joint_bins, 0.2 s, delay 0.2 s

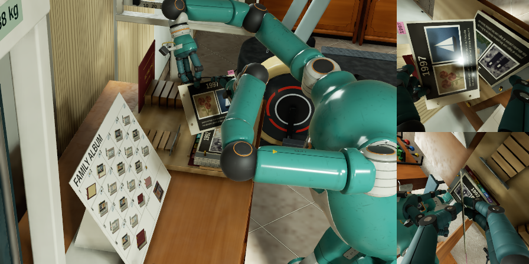R joints 109 92 -65 89 139 -101 93, 448 -293 213, -25 51 -82, 41 -71 -57, 0, tips 0 -8 144, 12 7 146, -12 7 146. L joints 116 24 -59 111 70 -72 37, 370 -223 170, 20 -62 -76, -17 74 -65, 126, tips 0 91 134, 12 -90 136, -12 -90 136. Torso joints 393. Base. Camera 691 1389 1104, -13 -84 -53, -99 12 5

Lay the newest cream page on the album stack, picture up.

126 129 127 127 132 130 132 0 128 128 128 128 128 128 128 128 128 124 125 127 133 107 130 147 255 128 128 128 128 128 128 128 128 128 128 128 128 128
